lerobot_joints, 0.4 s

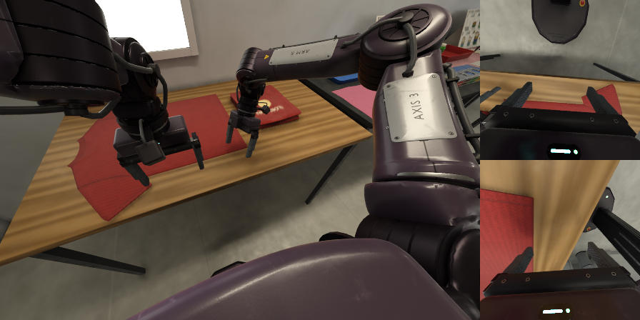R joints 120 32 -133 82 -62 54 34, 516 -178 79, -27 35 -90, -94 -30 17, 110. L joints 164 11 -131 117 -35 56 -163, 374 31 216, 0 0 -100, 0 100 0, 110. Torso joints 601. Base. Head -22 50. Camera 126 -30 507, 59 -24 -77, -37 -93 0
{"right_j1.pos": 119.8, "right_j2.pos": 31.8, "right_j3.pos": -133.0, "right_j4.pos": 81.6, "right_j5.pos": -61.8, "right_j6.pos": 54.1, "right_j7.pos": 34.0, "right_grip.pos": 100, "left_j1.pos": 164.3, "left_j2.pos": 10.5, "left_j3.pos": -131.1, "left_j4.pos": 116.7, "left_j5.pos": -34.7, "left_j6.pos": 55.6, "left_j7.pos": -162.7, "left_grip.pos": 100, "t1.pos": 600.7, "forward.pos": 0.0, "left.pos": 0.0, "turn_left.pos": 0.0, "pan.pos": -21.8, "tilt.pos": 50.3}

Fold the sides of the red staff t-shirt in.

{"right_j1.pos": 124.5, "right_j2.pos": 23.4, "right_j3.pos": -138.3, "right_j4.pos": 76.5, "right_j5.pos": -63.1, "right_j6.pos": 46.0, "right_j7.pos": 44.2, "right_grip.pos": 100, "left_j1.pos": 164.3, "left_j2.pos": 10.6, "left_j3.pos": -131.0, "left_j4.pos": 116.7, "left_j5.pos": -34.7, "left_j6.pos": 55.5, "left_j7.pos": -162.7, "left_grip.pos": 100, "t1.pos": 601.2, "forward.pos": 0.0, "left.pos": 0.1, "turn_left.pos": 0.0, "pan.pos": -21.8, "tilt.pos": 50.3}
